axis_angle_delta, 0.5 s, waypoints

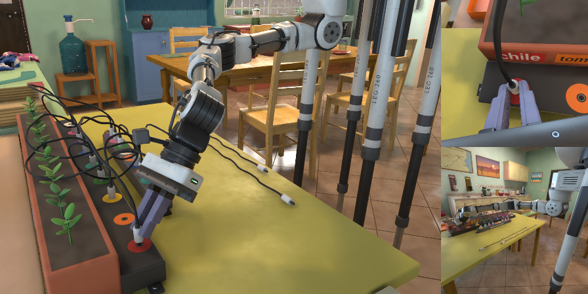R 935 346 71, 62 20 -76, 30 -95 -1, 14. Base. Camera 1079 862 434, -46 -80 -38, -87 49 1

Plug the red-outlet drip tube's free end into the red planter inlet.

position: -0.1 0.0 -2.9; gripper: 0.0
